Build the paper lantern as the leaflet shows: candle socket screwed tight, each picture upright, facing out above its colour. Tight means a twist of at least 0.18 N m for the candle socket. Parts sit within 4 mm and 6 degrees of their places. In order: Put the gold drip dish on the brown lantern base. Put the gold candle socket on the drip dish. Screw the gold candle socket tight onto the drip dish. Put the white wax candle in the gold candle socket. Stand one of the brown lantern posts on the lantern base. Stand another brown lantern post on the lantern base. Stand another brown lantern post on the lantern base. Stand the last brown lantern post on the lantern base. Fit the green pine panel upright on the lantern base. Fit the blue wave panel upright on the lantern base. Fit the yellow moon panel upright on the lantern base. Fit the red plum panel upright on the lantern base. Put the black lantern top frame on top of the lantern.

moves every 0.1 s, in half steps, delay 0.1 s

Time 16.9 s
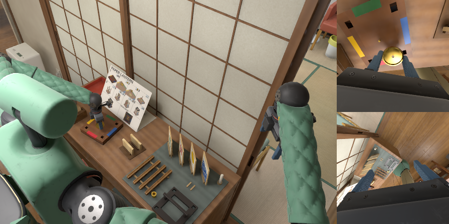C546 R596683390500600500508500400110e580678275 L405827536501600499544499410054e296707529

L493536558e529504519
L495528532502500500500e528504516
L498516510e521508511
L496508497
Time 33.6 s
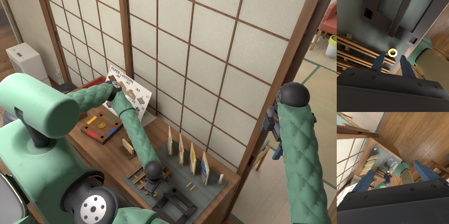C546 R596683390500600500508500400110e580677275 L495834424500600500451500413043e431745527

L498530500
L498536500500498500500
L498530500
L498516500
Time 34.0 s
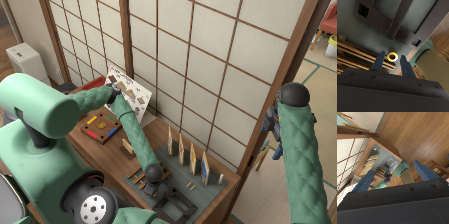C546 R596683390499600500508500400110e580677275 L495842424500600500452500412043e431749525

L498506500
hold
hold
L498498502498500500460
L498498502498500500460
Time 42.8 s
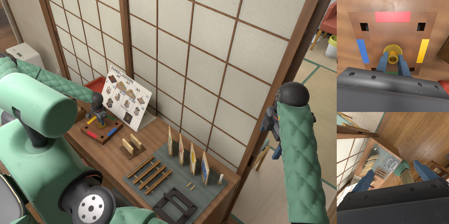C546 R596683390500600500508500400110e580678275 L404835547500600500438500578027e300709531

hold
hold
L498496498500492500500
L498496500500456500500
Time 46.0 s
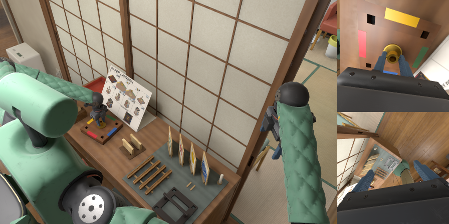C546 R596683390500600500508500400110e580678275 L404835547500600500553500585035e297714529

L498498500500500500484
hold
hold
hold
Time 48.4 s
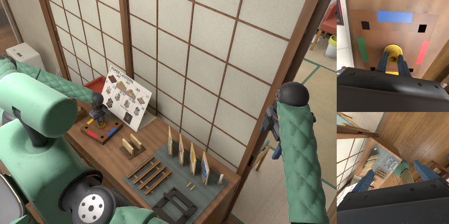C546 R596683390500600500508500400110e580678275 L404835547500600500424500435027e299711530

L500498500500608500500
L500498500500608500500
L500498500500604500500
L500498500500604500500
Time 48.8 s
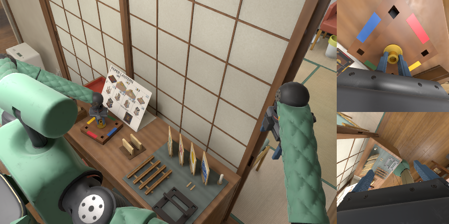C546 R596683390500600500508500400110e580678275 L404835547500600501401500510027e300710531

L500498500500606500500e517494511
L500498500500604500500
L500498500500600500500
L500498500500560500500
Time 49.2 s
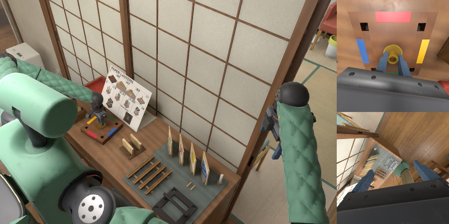C546 R596683390500600500508500400110e580678275 L404835547500600500438500579027e300709531

L500498500500520500500
hold
hold
L500498498500500500515
L500498498500500500508
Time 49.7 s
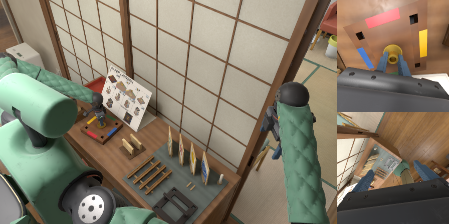C546 R596683390500600500508500400110e580678275 L404835547500600500453500588027e300708531

hold
hold
L498498498
hold
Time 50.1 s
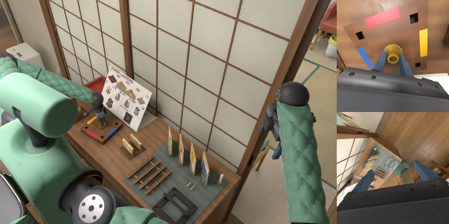C546 R596683391500600500508500400110e580678275 L404835547500600500454500589035e301709531

L498498498502492500500
L498498498500454500500
L498498500500416500500
L498498500500398500500
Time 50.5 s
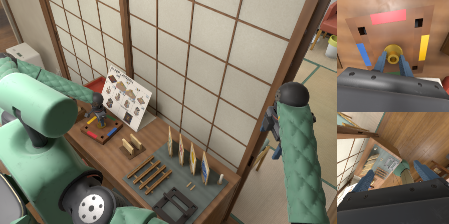C546 R596683390500600500508500400110e580678275 L404835547500600500434500575035e300709531

L500496498500394500500e509504505
L500496498500392500500
L500496500500394500500
L498498498500394500500
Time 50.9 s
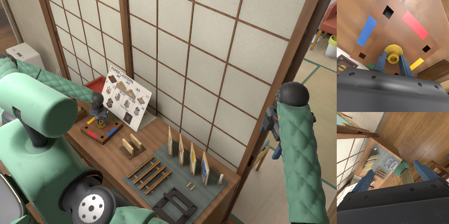C546 R596683391500600500508500400110e580678275 L404835547500600500400500505035e300710531

L498498498502394500500e509504505
L498498498502394500500
L500496500500394500500
L498498498500394500500
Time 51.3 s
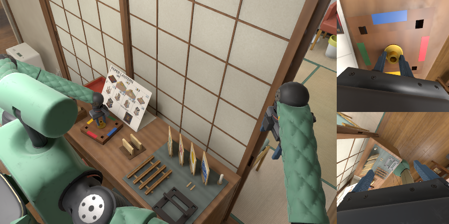C546 R596683390500600500508500400110e580678275 L404835547499600501427500432035e300710531

L498498498500394500500
L498498498500394498500e508506503
L498498500500394498500
L498498500500392500500
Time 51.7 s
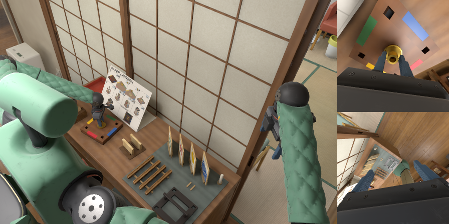C546 R596683391500600500508500400110e580678275 L404835547500600500499500400035e299712530

L498498498500394500500
L500496498500394500500e509504505
L498498498500392500500
L500496500500394500500
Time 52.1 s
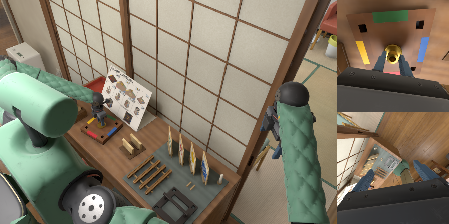C546 R596683390500600500508500400110e580678275 L404835547500600500572500430035e299712530

L498498498500394500500
L500496498500396498500e508506503
L498498498500396498500
L498496500500394500500
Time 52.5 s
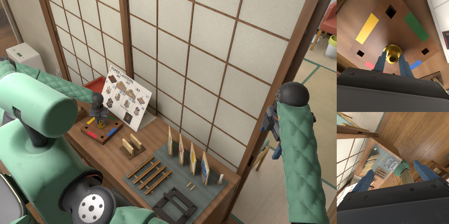C546 R596683390500600500508500400110e580678275 L404835547500600500600500503035e298713529

L498498498500394500500
L498498498500394500500e511504506
L498498500500400500500
L500496500502438500500
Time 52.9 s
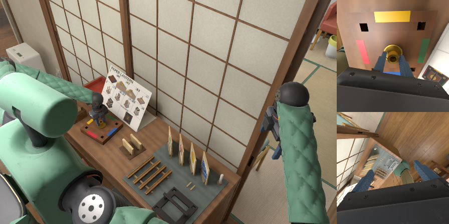C546 R596683390500600500508500400110e580678275 L404835547500600500567500574035e298713529

hold
L500496498500498500500
L500498498500500500484
hold
hold
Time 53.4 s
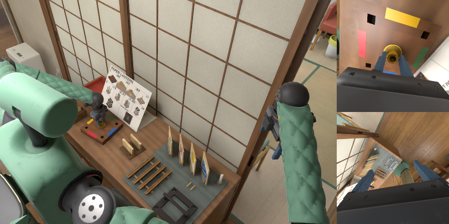C546 R596683390500600500508500400110e580678275 L404835547500600500553500585035e298714529

L498496500
hold
hold
L498496500500508498500
L498496500500544498500
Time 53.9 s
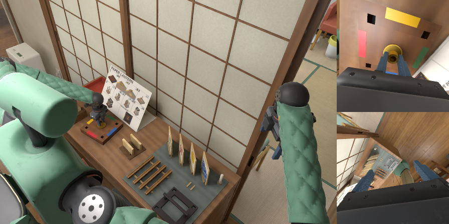C546 R596683390500600500508500400110e580678275 L404835547500600500553500585027e298714529

L498496500500584500500
L498496500500602500500
L500496500500606500500
L500496500500606500500e513500508
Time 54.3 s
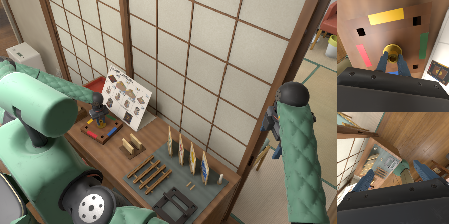C546 R596683390500600500508500400110e580678275 L404835547500600500589500546027e298714529

L500496500500608500500
L500498500500608500500
L500498500500606500500e511500508
L500498500500608500500
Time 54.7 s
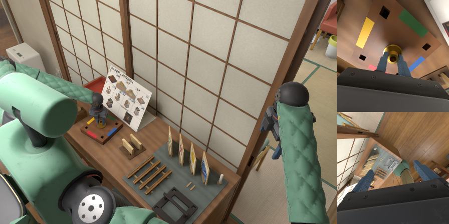C546 R596683391500600500508500400110e580678275 L404835547500600500595500469027e298713529

L500498500500608500500
L500498500500608500500e515500508
L502498500500608500500
L502498500500608500500
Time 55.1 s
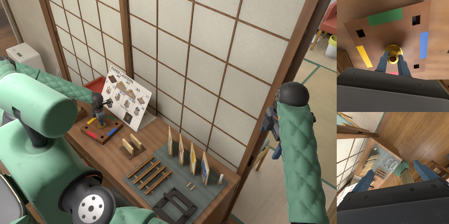C546 R596683391500600500508500400110e580678275 L404835547500600500543500410027e299712530

L502498500500608500500
L502498498500606500500e515496510
L502498498500606500500
L502498498502606500500
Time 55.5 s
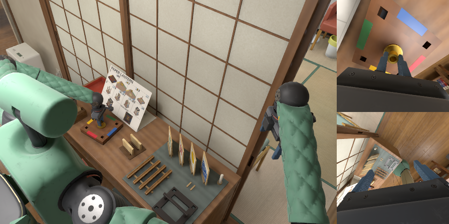C546 R596683391500600500508500400110e580678275 L404835547500600500464500407027e299711530

L502498498502606500500
L500498498500608500500
L500498498500606500500e515500508
L500498498500606500500
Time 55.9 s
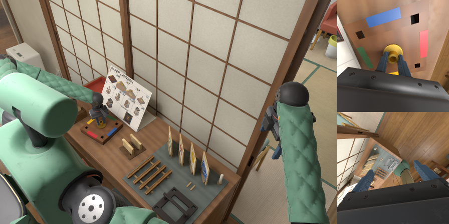C546 R596683391500600500508500400110e580678275 L404835547500600500408500461027e299711530

L501498496500608500500
L501498496500606500500e517496511
L500498498500608500500
L500498498500604500500
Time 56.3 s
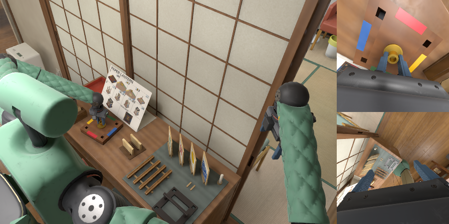C546 R596683390500600500508500400110e580678275 L404836547500600500408500540027e300709531

L498498498502600500500
L498498498502564500500
hold
hold
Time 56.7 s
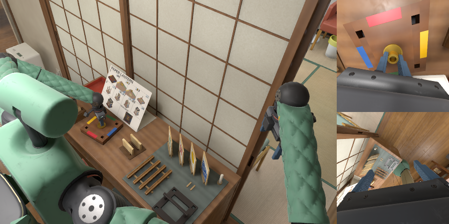C546 R596683390500600500508500400110e580678275 L404836547500600500452500588027e301709531

L498498498500500500500
hold
hold
L498498498500500500515
L498498498500500500508
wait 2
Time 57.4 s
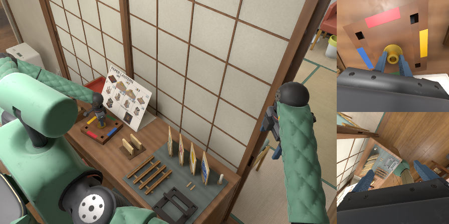C546 R596683390500600500508500400110e580678275 L404836547500600500453500588042e301709531

hold
hold
L500496500500492500500
L500496500500456500500
L498498498502416500500
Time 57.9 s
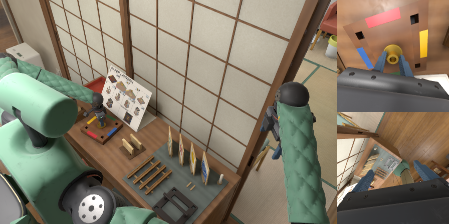C546 R596683390500600500508500400110e580678275 L404836547500600500451500587035e301709531

L498498498502398500500e509504505
L498498498500394500500
L500496498500396500500
L498498498500392500500
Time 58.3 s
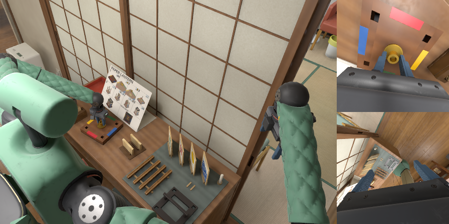C546 R596683390500600500508500400110e580678275 L404835547500600501406500535035e300710531

L498498500500394498500e511502506
L498498500500394500500
L500496498500396500500
L499498496500396500500
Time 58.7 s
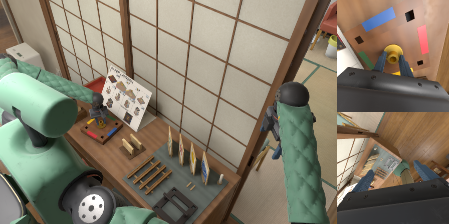C546 R596683390500600500508500400110e580678275 L404835547500600500411500455035e300710531

L498498498500394500500
L498498500500392500500
L498498500500394500500
L498498498502394500500e509504505
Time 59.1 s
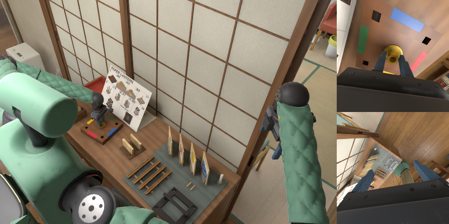C546 R596683390500600500508500400110e580678275 L404836547500600500469500405035e299712530

L500496498502394500500
L500496500500392500500
L498498498500394500500
L500498498500394498500
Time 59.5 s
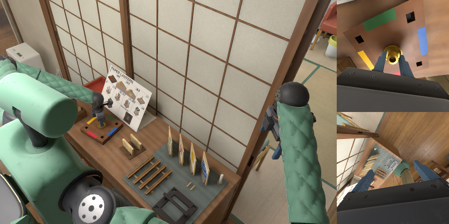C546 R596683390500600500508500400110e580678275 L404836547499600500548500412035e299712530

L498498498500396498500e508506503
L498498500500394500500
L498496498500392500500
L498498498500392500500e508508503
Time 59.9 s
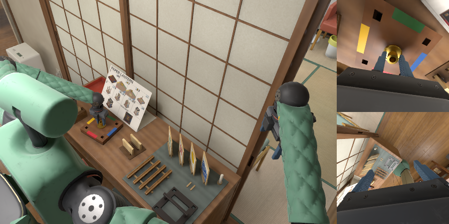C546 R596683390500600500508500400110e580678275 L404835547500600500596500473035e299713529

L500496500500392498500
L500498498500396498500
L498498498500394500500e509504505
L498496500500400500500
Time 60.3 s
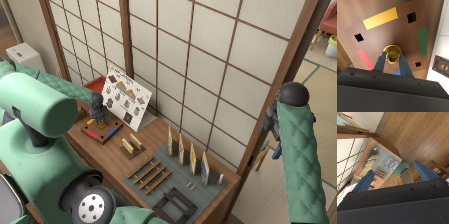C546 R596683391500600500508500400110e580678275 L404836547500600500586500551035e298714529

L500496500502438500500
hold
hold
L498498498500500500465
